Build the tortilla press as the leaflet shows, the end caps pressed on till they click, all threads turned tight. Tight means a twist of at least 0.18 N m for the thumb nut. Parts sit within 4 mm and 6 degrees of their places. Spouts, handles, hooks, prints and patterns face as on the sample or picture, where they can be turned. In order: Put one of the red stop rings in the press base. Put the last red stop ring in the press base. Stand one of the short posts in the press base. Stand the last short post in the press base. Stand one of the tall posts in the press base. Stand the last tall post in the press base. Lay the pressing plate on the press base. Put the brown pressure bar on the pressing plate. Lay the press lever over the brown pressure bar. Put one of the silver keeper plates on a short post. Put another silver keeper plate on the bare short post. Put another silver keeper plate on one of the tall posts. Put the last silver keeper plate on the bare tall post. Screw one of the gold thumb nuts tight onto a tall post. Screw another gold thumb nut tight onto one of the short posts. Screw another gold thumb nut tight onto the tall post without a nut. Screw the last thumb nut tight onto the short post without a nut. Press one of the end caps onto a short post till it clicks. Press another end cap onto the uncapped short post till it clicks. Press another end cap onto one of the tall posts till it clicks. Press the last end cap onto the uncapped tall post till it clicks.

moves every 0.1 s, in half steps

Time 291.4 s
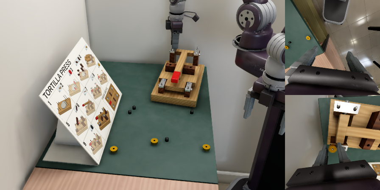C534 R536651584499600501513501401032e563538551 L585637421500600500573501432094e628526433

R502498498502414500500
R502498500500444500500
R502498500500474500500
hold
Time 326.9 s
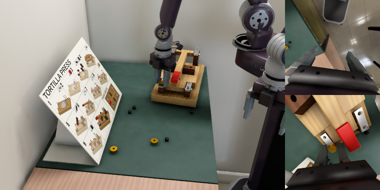C534 R518663519499600500584501445032e543541516 L585637421500600501573501432094e628526433

R502498500502374500500
R502498500500374500500
R502498500500376500500
R502498500500376502500
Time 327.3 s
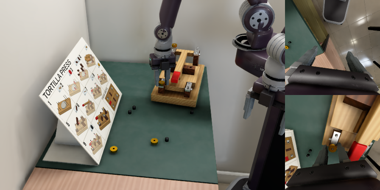C534 R518663519499600500595501532032e543541516 L585637421500600501573501432094e628526433

R504498499500374502500
R504498501500380500500
R502498502500398500500
R502498500500420500500
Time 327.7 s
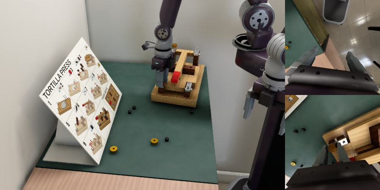C534 R518663519499600500544500590032e543541516 L585637421500600501573501432094e628526433

R502498500500454500500
R502498500500482500500
hold
hold
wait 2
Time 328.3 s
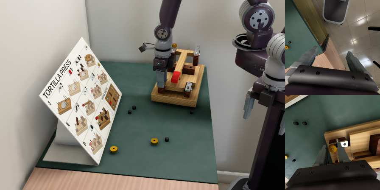C534 R518663519499600500531500595032e543541516 L585637421500600501573501432094e628526433

R504496499
hold
hold
R504498499
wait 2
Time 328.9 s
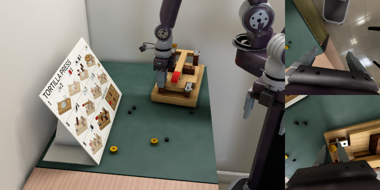C534 R518663519499600500531500595032e543541516 L585637421500600501573501432094e628526433

R502500500500500502468
R502500500500504502500
R502500500500524500500
R502500500500552500500
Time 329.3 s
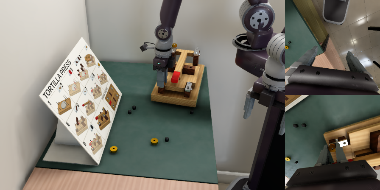C534 R518663519499600500542500591024e543541516 L585637421500600501573501432094e628526433

R502500500500584500500
R502500500500608500500
R502500500500620500500
R502500502500624500500
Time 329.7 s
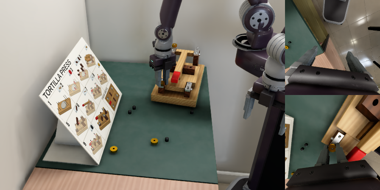C534 R518663519499600500593501537024e543541515 L585637421500600501573501432094e628526433

R502500502500624500500
R502500502500624500500
R502500502498622500500
R504500501498624500500
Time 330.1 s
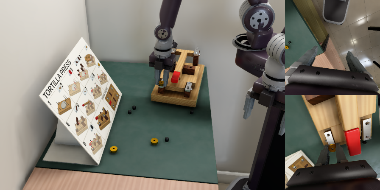C534 R517663519499600500588501452024e543541516 L585637421500600501573501432094e628526433

R504500501500626500500
R504500501500624500500
R504500501500624500500
R504500501500624500500
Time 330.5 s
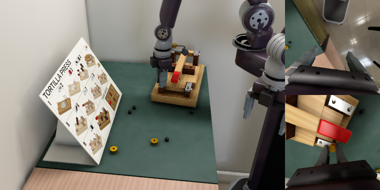C534 R517663519499600500518501402024e543541516 L585637421500600501573501432094e628526433

R504500499500624500500
R506500499500624500500
R506500499498624500500
R506500499498622500500
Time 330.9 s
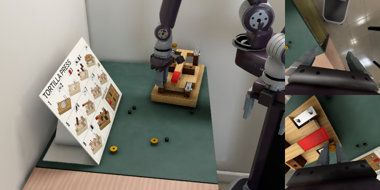C534 R517663519499600501435500424024e543541515 L585637421500600501573501432094e628526433

R504500499498624500500
R504500499498624500500
R504500497498624500500
R504500497498624500500
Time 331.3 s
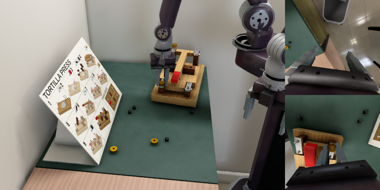C534 R518663519499600500400499490024e543541516 L585637421500600501573501432094e628526433

R504500497500624500500
R504500497500624500500
R502500498500622500500
R502500498500618502500
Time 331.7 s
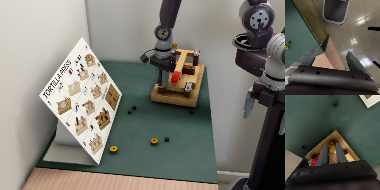C534 R518663519499600500438499578024e543541516 L585637421500600501573501432094e628526433

R502500498500598502500
R502500498500572500500
R502500500500540500500
hold
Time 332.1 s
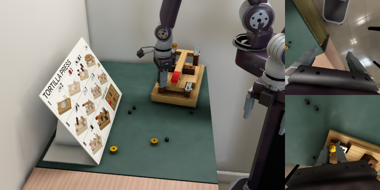C534 R518663519499600500476500597024e543541516 L585637421500600501573501432094e628526433

hold
hold
R502500500500500500510
R502500500500500500508
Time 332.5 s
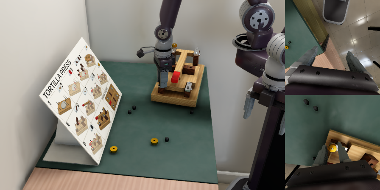C534 R518664519499600500477500597033e543541516 L585637421500600501573501432094e628526433

hold
hold
R502498500500488502500
R502498500500466502500
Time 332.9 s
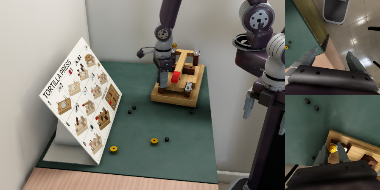C534 R518664519499600500474499597032e543542516 L585637421500600501573501432094e628526433

R502498500500438500500
R502498500500410500500
R502498500500394500500
R504498499500388500500
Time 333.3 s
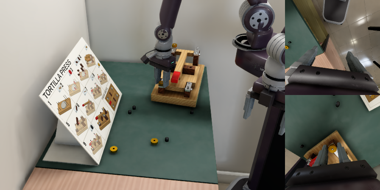C534 R518664519499600500419499559032e543542516 L585637421500600501573501432094e628526433

R504498499500398500500
R502498500500420500500
R502498500500448500500
R502498500500476500500
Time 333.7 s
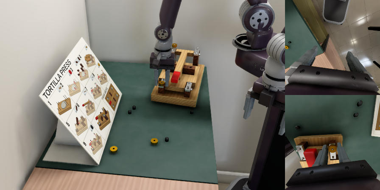C534 R518664519499600500401499512032e543542516 L585637421500600501573501432094e628526433

hold
hold
R502496500500502500468
R502496500500508500500
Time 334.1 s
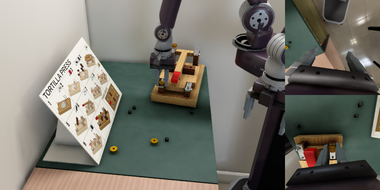C534 R518664519499600500401499512024e543542516 L585637421500600501573501432094e628526433

R504496499500542500500
R504496499500576502500
R504496501500560502500
R504496501500526500500
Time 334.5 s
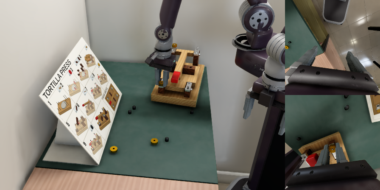C534 R517664519499600500411499546023e543541515 L585637421500600501573501432094e628526433

hold
hold
R504496499500502500510
R504496499500502500509
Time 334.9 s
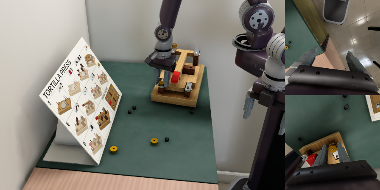C534 R518664519499600500412499547033e543541515 L585637421500600501573501432094e628526433

hold
hold
hold
hold
R502482502
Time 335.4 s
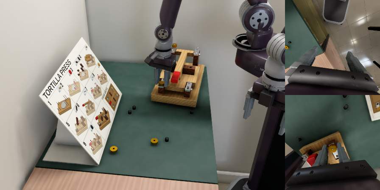C534 R518663519499600500412499548032e543541515 L585637421500600501573501432094e628526433

R502464500
R501436496500498500500
R500422486500496500500
R499440460500488500500
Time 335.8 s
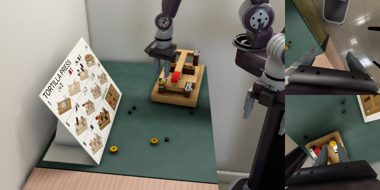C534 R517651517498600501411498546032e549533514 L585637421500600501573501432094e628526433

R495476432500478500507
R490510409500472498500
R486532399498468498500
R486544393498466500500
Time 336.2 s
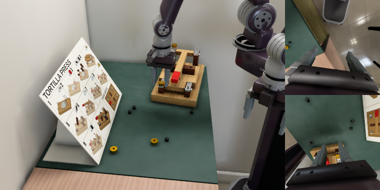C534 R515653498499600500404499527039e548534504 L585637421500600500573501432094e628526433

R488544393498466500500
R489544390498466500500
R489542390498468500500
R487544391498468502500
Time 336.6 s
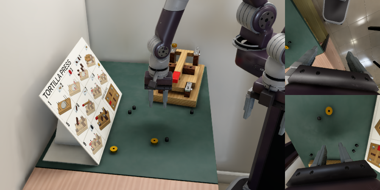C534 R511663476500600501400500504039e543543489 L585637421500600500573501432094e628526433

R487544391498466502500
R490542396498468500500
R491538404496470501500
R492528428496478501500
